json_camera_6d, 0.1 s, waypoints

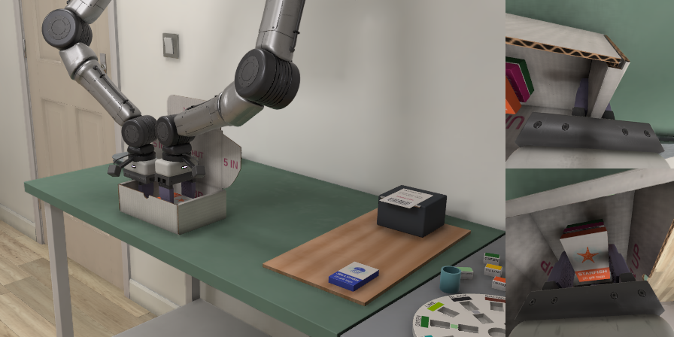R -182 74 1493, -1 96 28, -68 20 -70, 54. L -282 72 1590, -1 96 28, -73 -20 65, 9. Base. Camera 1339, 1 -96 -28
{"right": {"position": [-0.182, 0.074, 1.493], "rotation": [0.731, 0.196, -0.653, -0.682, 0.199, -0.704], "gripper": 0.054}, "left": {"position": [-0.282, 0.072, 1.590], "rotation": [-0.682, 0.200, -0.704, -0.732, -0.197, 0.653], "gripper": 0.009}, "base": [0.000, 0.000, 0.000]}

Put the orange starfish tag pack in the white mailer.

{"right": {"position": [-0.182, 0.078, 1.494], "rotation": [0.729, 0.199, -0.655, -0.685, 0.196, -0.702], "gripper": 0.074}, "left": {"position": [-0.280, 0.076, 1.591], "rotation": [-0.683, 0.201, -0.703, -0.731, -0.197, 0.654], "gripper": 0.007}, "base": [0.000, 0.000, 0.000]}
